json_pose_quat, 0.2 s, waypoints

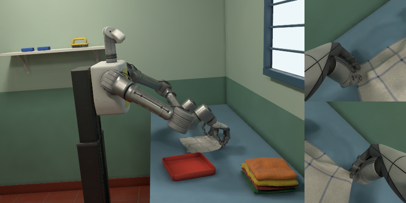R 658 -46 836, 2 1 -100, 97 23 2, 0, tips 18 46 133, 25 59 135, 6 58 135, -11 54 131. L 620 170 817, 4 1 -100, -99 -15 -4, 12, tips 16 -36 134, 25 -64 135, 7 -65 135, -11 -64 131. Base. Camera 297 -1704 1482, -2 98 -22, 100 0 -7
{"right": {"position": [0.658, -0.046, 0.836], "rotation": [0.005, 0.621, 0.784, 0.011], "gripper": 0.000, "thumb": [0.018, 0.046, 0.133], "index": [0.025, 0.059, 0.135], "middle": [0.006, 0.058, 0.135], "ring": [-0.011, 0.054, 0.131]}, "left": {"position": [0.620, 0.170, 0.817], "rotation": [0.017, -0.757, 0.653, -0.014], "gripper": 0.012, "thumb": [0.016, -0.036, 0.134], "index": [0.025, -0.064, 0.135], "middle": [0.007, -0.065, 0.135], "ring": [-0.011, -0.064, 0.131]}, "base": [0.000, 0.000, 0.000]}

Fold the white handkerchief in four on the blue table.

{"right": {"thumb": [0.019, 0.061, 0.128], "index": [0.023, 0.049, 0.131], "middle": [0.006, 0.055, 0.133]}, "left": {"position": [0.617, 0.170, 0.813], "rotation": [0.018, -0.757, 0.653, -0.014], "gripper": 0.006, "thumb": [0.016, -0.039, 0.134], "index": [0.025, -0.059, 0.135], "middle": [0.007, -0.059, 0.135], "ring": [-0.011, -0.059, 0.131]}}
